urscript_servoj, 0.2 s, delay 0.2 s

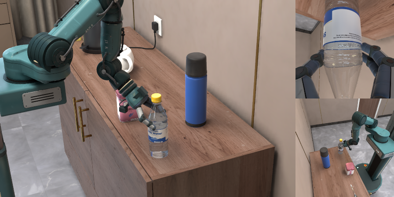R joints 66 -87 53 136 63 -50 -79, 419 -176 125, 48 -55 -68, 75 66 0, 54, tips 0 -37 122, 10 32 123, -10 30 123. Torso joints 778. Camera -95 -1437 899, 32 83 -45, 93 -38 -4
servoj([1.1449, -1.5244, 0.9267, 2.3722, 1.1029, -0.8812, -1.3761])
rq_move(126)
set_thumb([0.000, -0.037, 0.122])
set_index([0.010, 0.032, 0.123])
set_middle([-0.010, 0.030, 0.123])
set_torso([0.778])

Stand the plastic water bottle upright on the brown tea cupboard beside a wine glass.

servoj([1.1413, -1.5169, 0.9287, 2.3680, 1.1065, -0.8717, -1.3778])
rq_move(162)
set_thumb([0.000, -0.011, 0.116])
set_index([0.010, 0.009, 0.118])
set_middle([-0.010, 0.008, 0.118])
